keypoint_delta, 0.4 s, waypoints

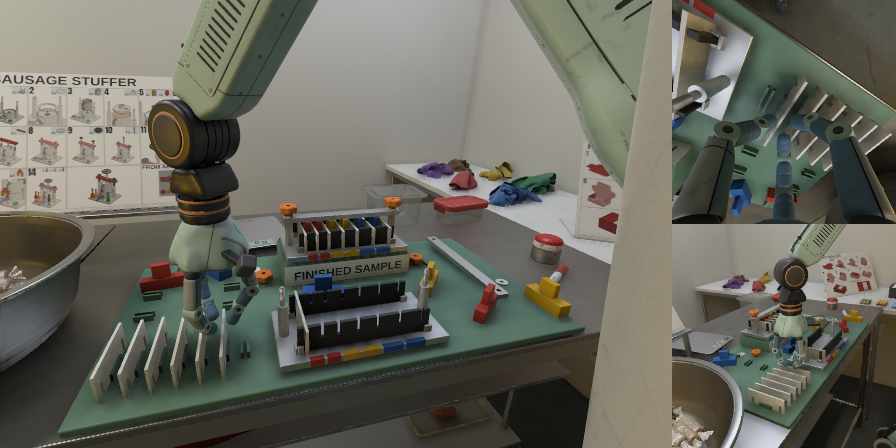R -161 291 399, -1 100 1, -96 0 -26, 19, tips 0 -17 147, 15 9 146, -15 9 147. Base. Camera 1225, 1 35 94, 100 -2 0

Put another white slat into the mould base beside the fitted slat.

R500522499505500502497500499t500499500i500501500m500500500 B500500500
